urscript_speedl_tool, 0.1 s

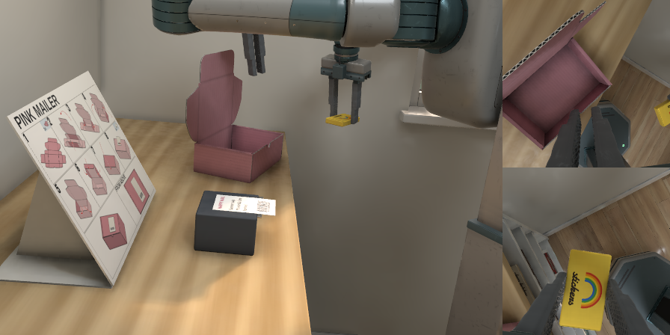R 287 344 1550, 12 98 15, 79 0 -61, 54. L 31 219 1464, 19 97 13, 79 -23 57, 16. Base. Camera 475, 2 31 95, 100 -8 0

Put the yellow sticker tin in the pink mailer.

speedl(in_tool([0.000, 0.000, 0.000, 0.00, 0.00, 0.00]), a=5) # right
rq_move(167) # right
speedl(in_tool([0.062, -0.096, -0.234, 0.18, 0.18, -0.74]), a=5) # left
rq_move(175) # left
set_base([0.000, 0.000, 0.00])
